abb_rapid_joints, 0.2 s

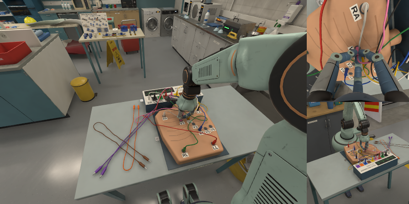R joints 6 4 115 2 51 46, 382 -41 98, 1 0 -100, 61 -80 0, 2, tips 0 -10 147, 7 5 148, -7 5 147. Torso joints 186. Base. Head -13 46. Camera 55 192 587, 68 -16 -72, -22 -97 0
MoveAbsJ [6.3,3.5,114.5,1.7,51.0,45.6], vmax, fine, tool0;
g_MoveTo 2.2;
Set_thumb [0.0,-9.8,147.0];
Set_index [7.2,5.4,147.7];
Set_middle [-7.1,4.8,146.7];
Set_torso [186.1];
Set_base [0.0,0.0,0.0];
Set_head [-12.9,45.8];

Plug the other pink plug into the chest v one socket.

MoveAbsJ [6.4,4.8,115.1,1.7,49.7,45.4], vmax, fine, tool0;
g_MoveTo 0.0;
Set_thumb [0.0,-2.3,144.0];
Set_index [-2.6,-1.4,142.2];
Set_middle [1.6,-0.7,142.3];
Set_base [-0.1,0.0,0.0];
Set_head [-12.8,45.8];
